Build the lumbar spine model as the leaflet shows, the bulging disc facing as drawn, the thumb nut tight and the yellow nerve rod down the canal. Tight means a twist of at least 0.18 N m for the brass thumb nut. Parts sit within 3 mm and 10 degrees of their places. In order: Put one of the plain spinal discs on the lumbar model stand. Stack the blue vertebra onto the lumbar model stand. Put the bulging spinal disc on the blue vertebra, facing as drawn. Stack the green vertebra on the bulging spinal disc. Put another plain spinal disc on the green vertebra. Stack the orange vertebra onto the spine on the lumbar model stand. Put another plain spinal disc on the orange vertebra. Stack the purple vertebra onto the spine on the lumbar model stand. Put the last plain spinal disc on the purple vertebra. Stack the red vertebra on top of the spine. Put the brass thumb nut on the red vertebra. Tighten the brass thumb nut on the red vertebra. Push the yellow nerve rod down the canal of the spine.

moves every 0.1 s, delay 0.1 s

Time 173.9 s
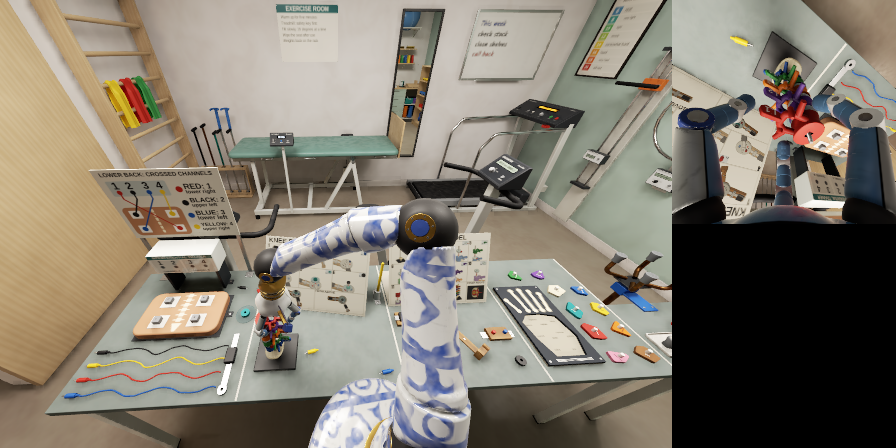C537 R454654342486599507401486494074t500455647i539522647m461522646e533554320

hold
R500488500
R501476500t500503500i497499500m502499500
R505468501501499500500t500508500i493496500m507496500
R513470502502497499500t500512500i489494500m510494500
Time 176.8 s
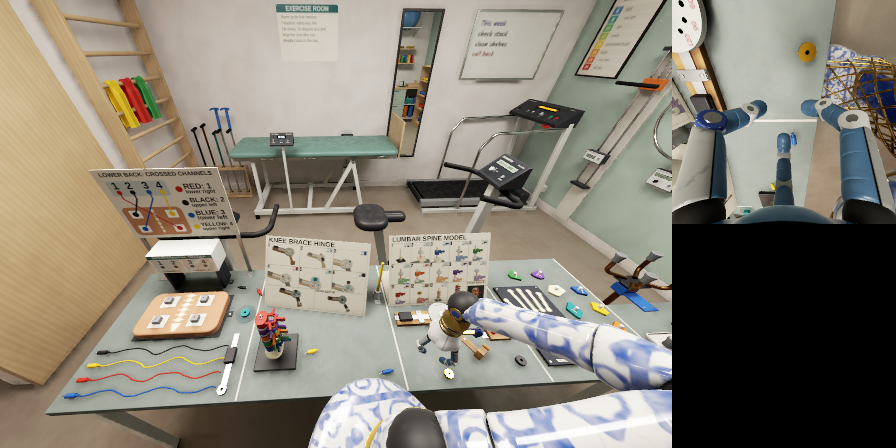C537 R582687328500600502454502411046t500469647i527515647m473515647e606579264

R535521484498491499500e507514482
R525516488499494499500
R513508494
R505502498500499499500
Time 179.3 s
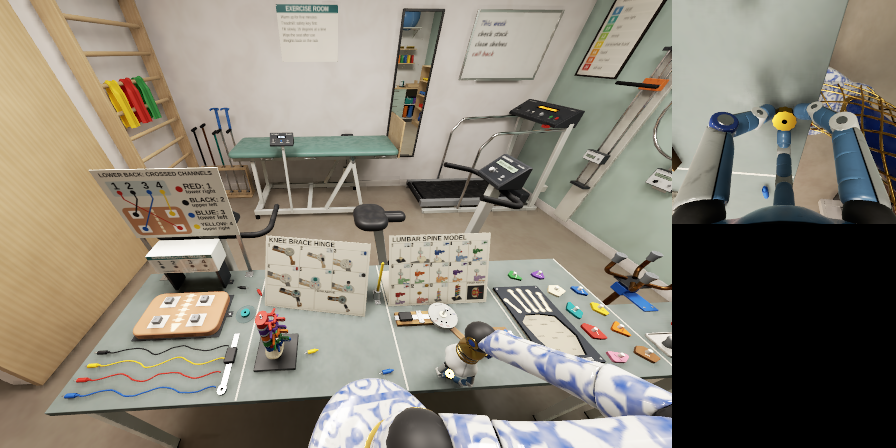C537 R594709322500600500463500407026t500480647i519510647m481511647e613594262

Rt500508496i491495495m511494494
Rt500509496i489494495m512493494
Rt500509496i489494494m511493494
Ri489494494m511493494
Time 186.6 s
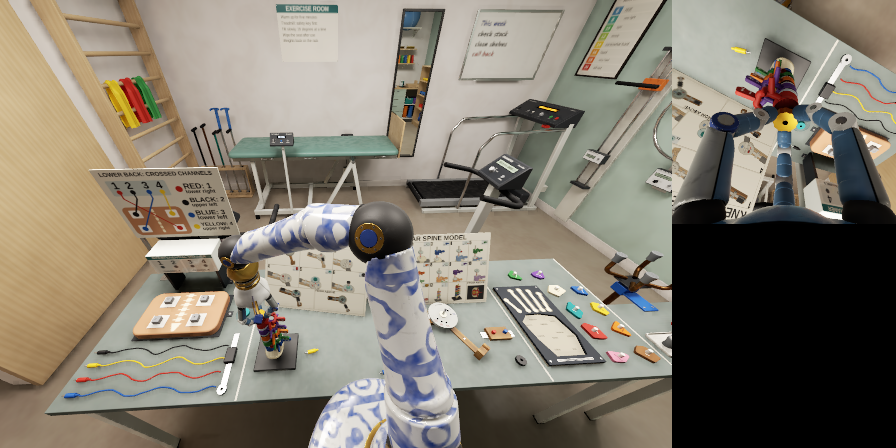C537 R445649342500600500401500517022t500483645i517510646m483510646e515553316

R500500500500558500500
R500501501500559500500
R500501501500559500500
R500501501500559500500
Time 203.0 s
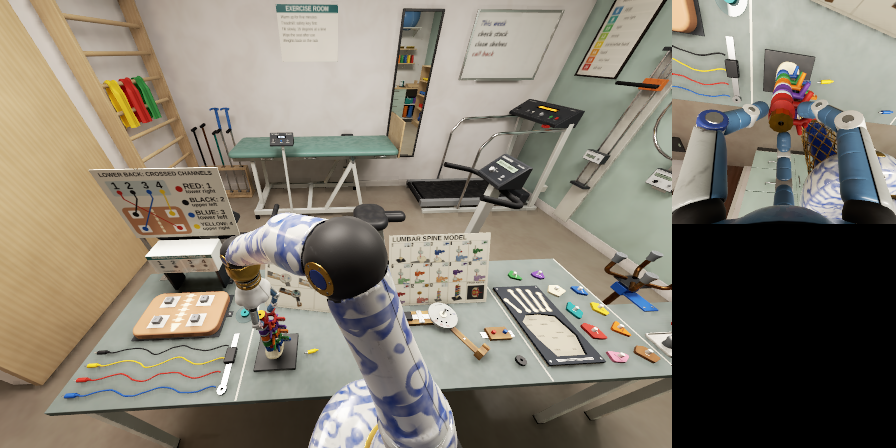C537 R445649342500600500599500483041t500471646i524514646m475514646e502547298

R500500500500440500500i501501500
R500500500500440500500
R500500500501440500500e509502512
R500500500501440500500
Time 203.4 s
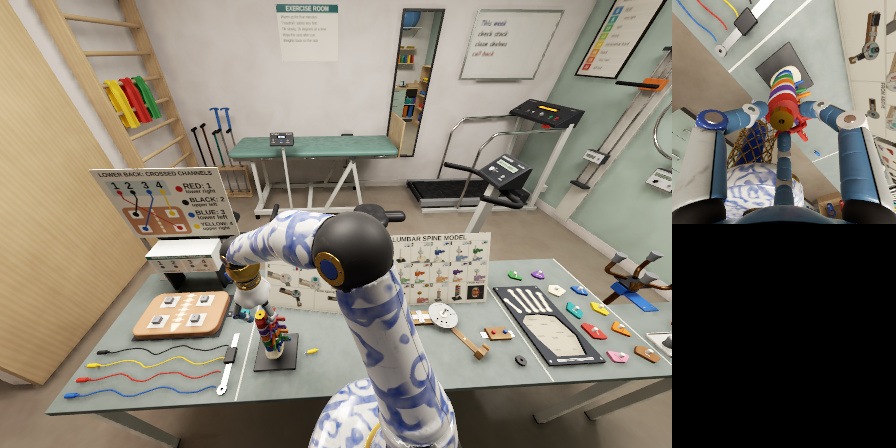C537 R445649341500600500577500564042t500471646i525514646m475515647e505547302

R500499500500440500500
R499499499500440500500
R500500499500440500500
R500500500500440500500
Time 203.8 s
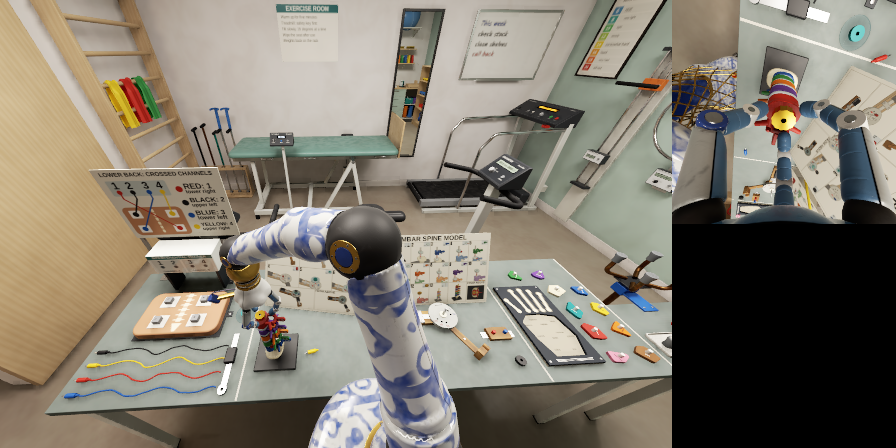C537 R445649341500600500501500600042t500471646i525515646m475515647e509548306

R500500500500440499500
R500500500500439499500e510507515
R500500499500440500500
R500500500500440500500
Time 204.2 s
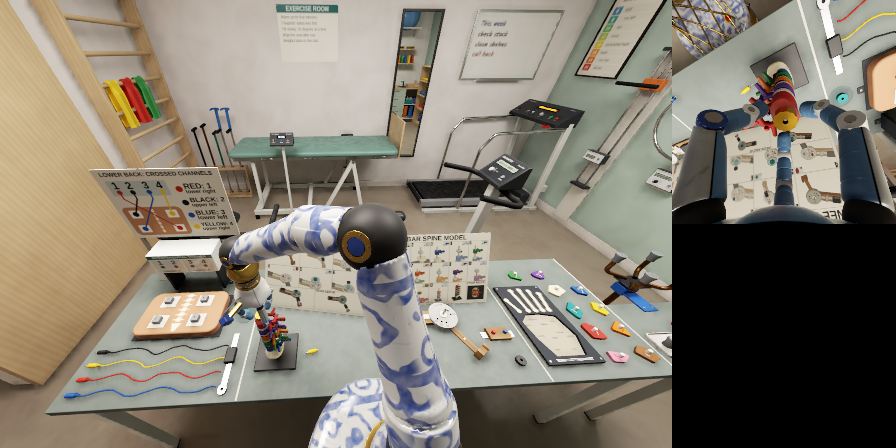C537 R445649341500600500424500565042t500471646i525515646m475515647e512551312

R500500500501440500500
R499500500501440500500
R500500500500440500500e511511518
R500500500500440499500
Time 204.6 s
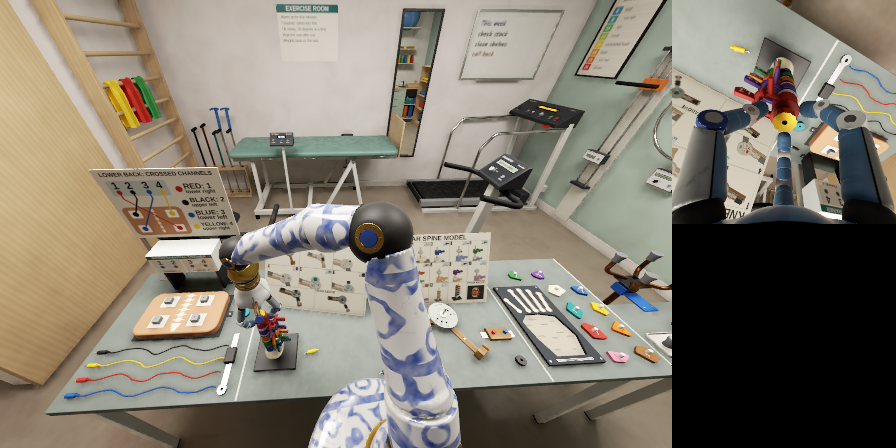C537 R445649341500600500400500494042t500471646i525515646m475515647e515553316

R500500500500440500500
R500499499501440500500
R500499499501440500500e510515517
R500500500501440500500
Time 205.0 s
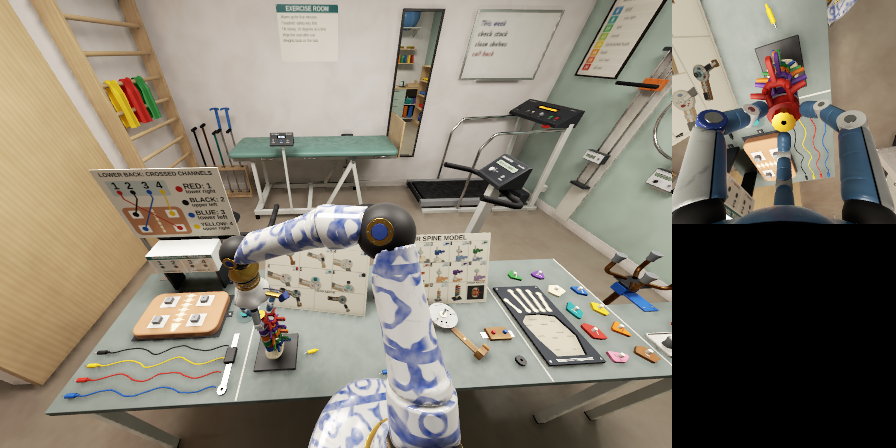C537 R445649341500600500449500414042t500471646i525515646m475515647e520560325

R500500500500440500500
R500500500500440499500
R500500500501440500500t500499501m501499500
R500500500501440500500t500505501i495497501m505497500e506519516
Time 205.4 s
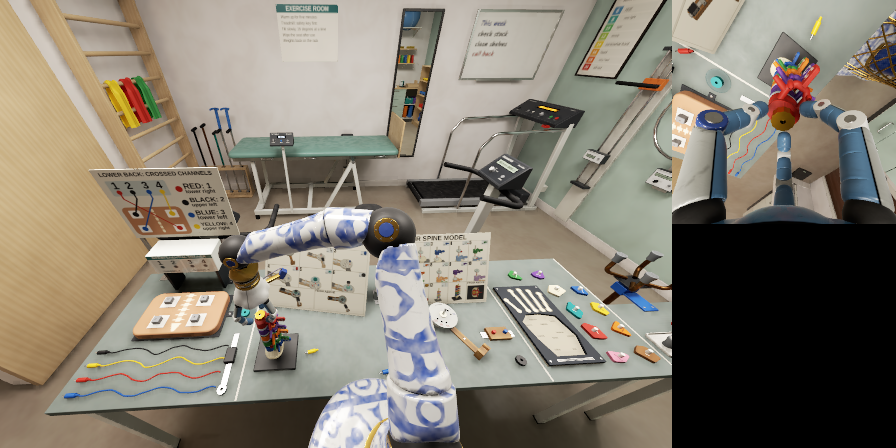C537 R445649342500600500533500406042t500471646i525515646m475514647e523566331

R500499499501440500500t500511500i491495500
R499500500501440500500t500506500i496497500m505497500
R500500500501440500500t500506500i495497500m505497500
R501500500500455500500t500502499i498499499m502499499e503516510
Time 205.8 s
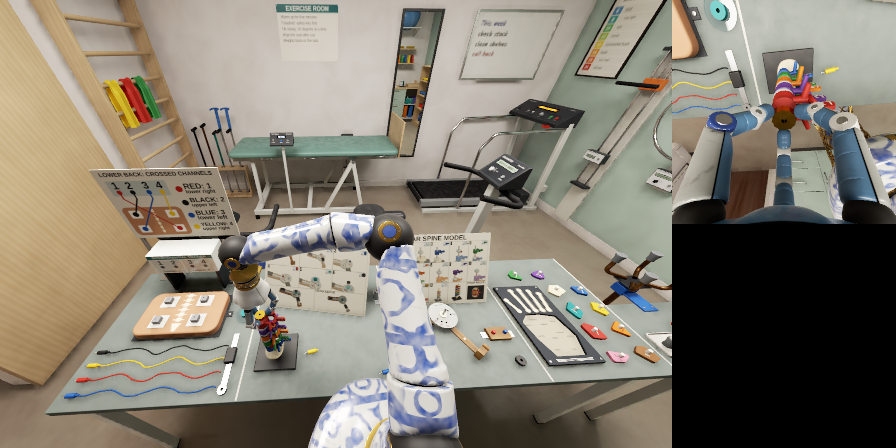C537 R445649342500600500593500464028t500479647i519511647m481511647e525574337

R500500500500478500500t500508497i490494496m508495496
Rt500513494i485491492m514492492
Rt500515493i483489490m517491491
Ri483488490m516491491
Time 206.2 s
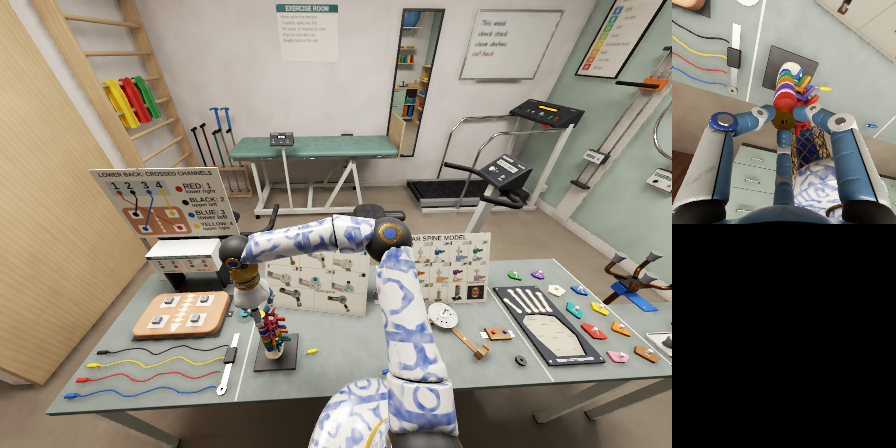C537 R445650342500600500598500483022t500481646i516511646m484510645e526577338

hold
Rt500509496i489491494m510494495
R500498499
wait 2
R500499499500523500500t500511495i487490492m512493494
R501499499500547500500t500513494i485489491m514492493
R501499499499558500500t500514493i483488489m515490491e497482488
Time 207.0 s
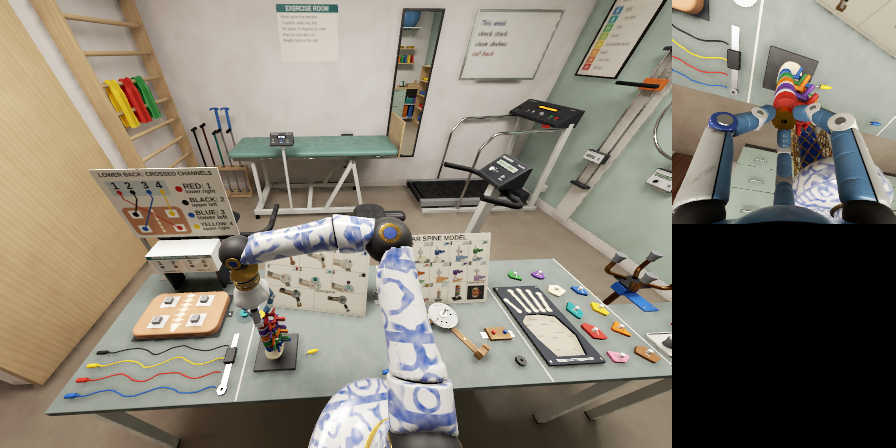C537 R445650341500600500592500462023t500481646i517510646m484510645e525573336

R501499500499558500500i482490490m514490492
R501499500499558500500t500515493m513490492
R501499500499558500500e495484487
R502499500499559500500
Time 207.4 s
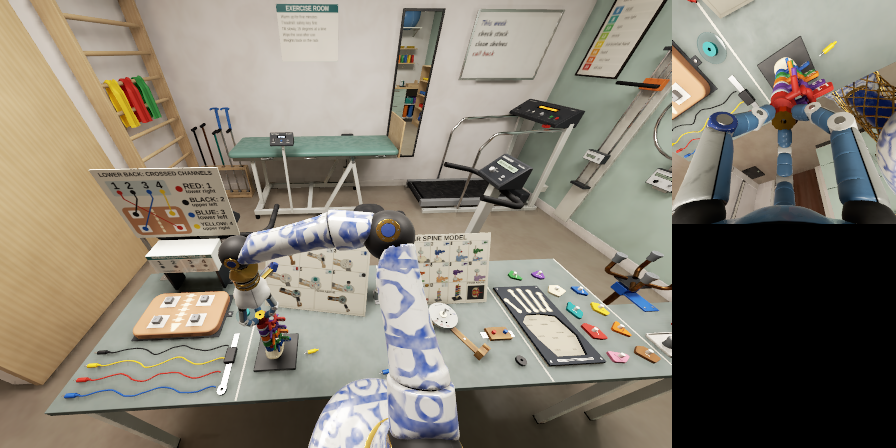C537 R445649341500600500533500406022t500480646i517509646m484510645e523566331

R502499500500559500500
R502500499500558500500e493484485
R502500499499558500500i484490491m515489491
R502500500499558500500
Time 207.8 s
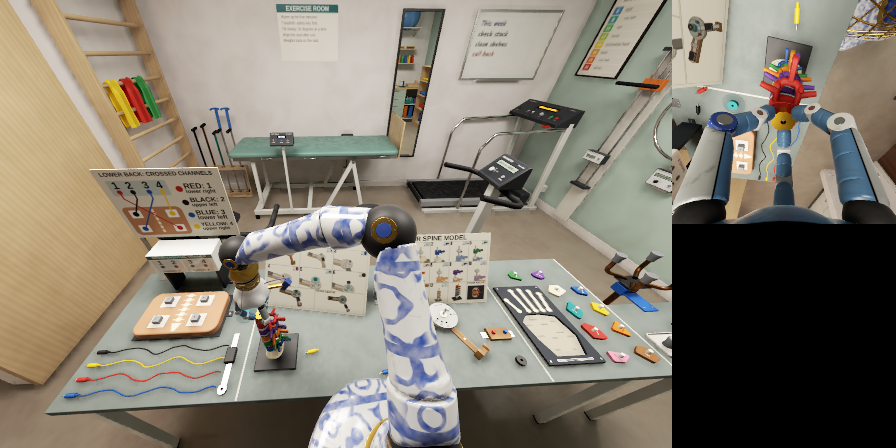C537 R445650341500600500452500412022t500481646i515509646m483510646e520559324

R502500500499559500500
R502500500499559500500
R502500500499558500500e492490485
R502500499500558500500
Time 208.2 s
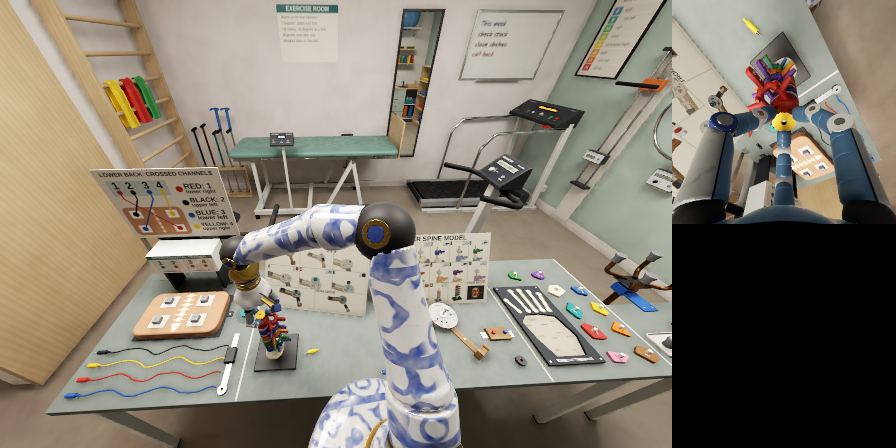C537 R445650341500600500405500468022t500481646i515510646m483510646e517555319

R502500499500559500500
R502500499499559500500
R502500500499558500500t500512494i484487490m516487490e493494489
R502500500499558500500
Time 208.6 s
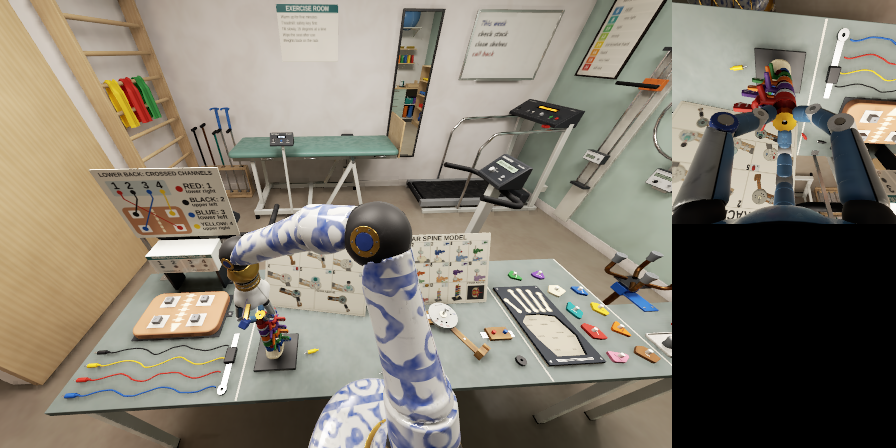C537 R445649341500600500413500549022t500482646i516511646m483511646e513551312

R502500500499558500500t500510496i487490493m512490494
R502500499500559500500t500504499i495497498m503497499
R502500499500555500500t500500499i499501500m499500500
R502500499500535500500t500499499i500502499m498501500
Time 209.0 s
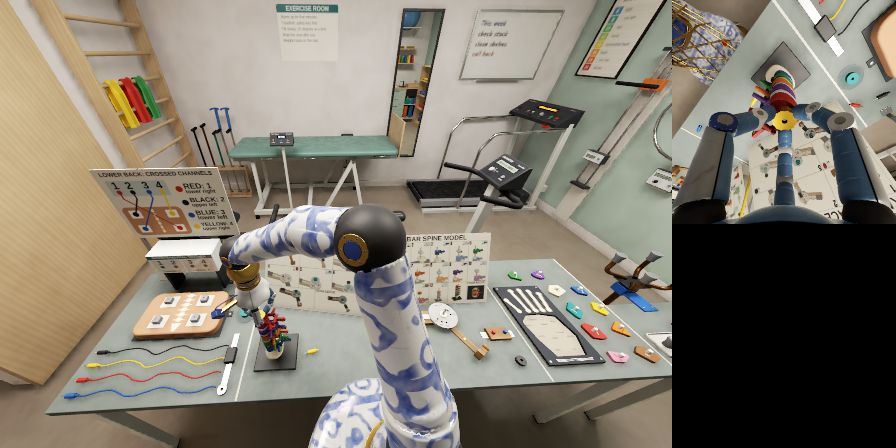C537 R445649341500600500489500599024t500481646i518510647m484511646e509548306

Rt500498500m497500500
Rt500498500i500502499m497501500
Rt500494500i503504499m494503500
Rt500493501i505504500
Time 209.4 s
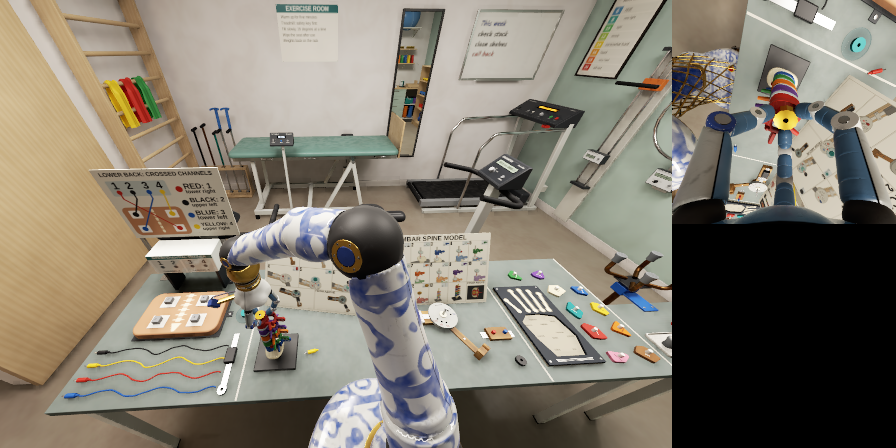C537 R445649341500600501510500600030t500478646i521512646m481512646e508548305

Rm495502501
R500501501i503501501
Rt500498500
Ri500499500
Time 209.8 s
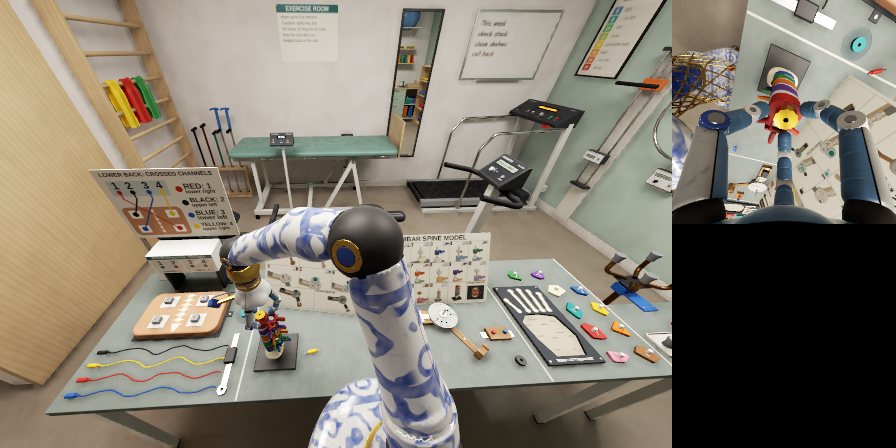C537 R445649341500600501509499600041t500472647i525515646m476515646e508548305

hold
hold
R500500500500477500500
R500500500500454499500e508505512
R500500500500443499500
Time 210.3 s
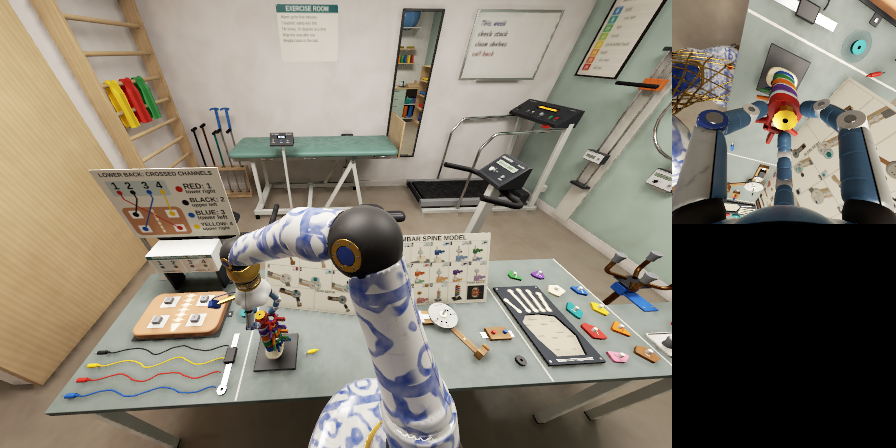C537 R445650341500600500488500599042t500471647i525515647m475515647e510549308

R500499500500442500500
R500499500500441500500
R500500500500441500500
R500500500500442500500
